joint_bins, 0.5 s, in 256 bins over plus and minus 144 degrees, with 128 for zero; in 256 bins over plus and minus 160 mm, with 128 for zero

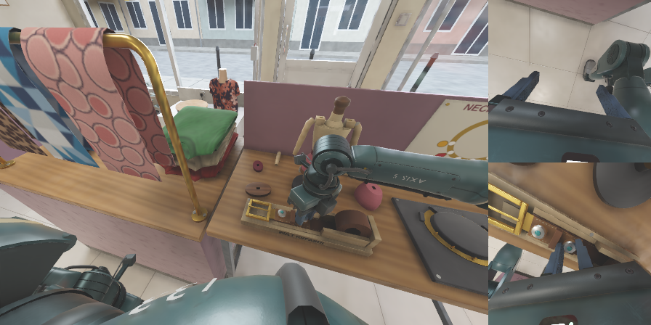R joints 87 30 -91 114 -93 89 -138, 379 -73 828, 0 0 -100, 66 -75 0, 24. L joints 70 89 -148 134 18 -46 78, 105 340 607, -1 0 -100, -1 -100 0, 110. Torso joints 284. Base. Camera 111 22 1220, 73 19 -65, 26 -97 0

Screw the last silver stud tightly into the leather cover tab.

128 128 128 128 128 128 178 0 128 128 128 128 128 128 128 255 128 128 128 128
